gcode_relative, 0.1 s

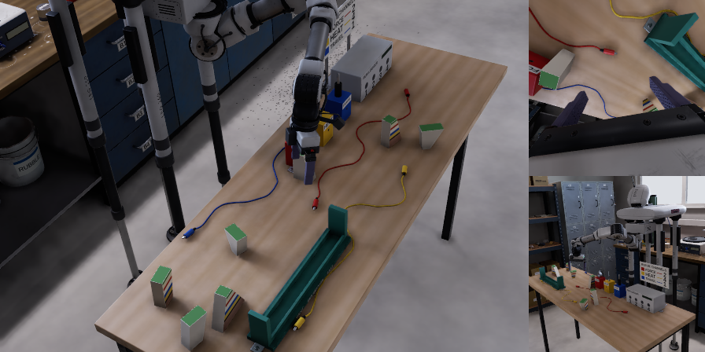R 644 -278 147, -3 -16 -99, 62 -78 10, 110. Base. Camera 1175 -1479 1296, -35 66 -67, 91 42 -6

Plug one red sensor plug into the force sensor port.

G91 G1 X4.0 Y2.3 Z-7.1 A0.1 B0.9 C6.1 S110.0
